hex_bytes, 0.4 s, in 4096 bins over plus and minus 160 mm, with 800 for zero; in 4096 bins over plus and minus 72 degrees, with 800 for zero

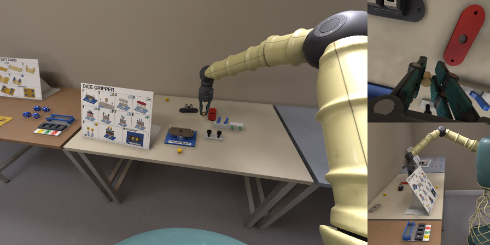R 126 526 729, 0 100 -1, 99 -1 -16, 19. Base. Camera 607, 0 65 76, 100 0 0

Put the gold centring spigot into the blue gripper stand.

40C49B7737FC7FD801E86800800800
